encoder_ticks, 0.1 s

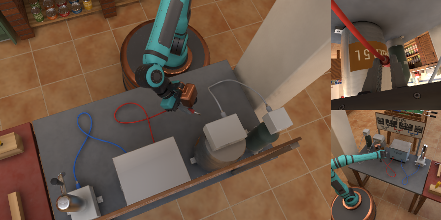R joints 53 -8 115 52 74 -100, 510 -310 169, 65 40 -65, -52 85 0, 15. Camera 723 -667 1161, -25 26 -93, 59 80 7
2647,1957,3360,2639,2895,914,15

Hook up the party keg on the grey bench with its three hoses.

2623,1894,3365,2635,2784,1078,0
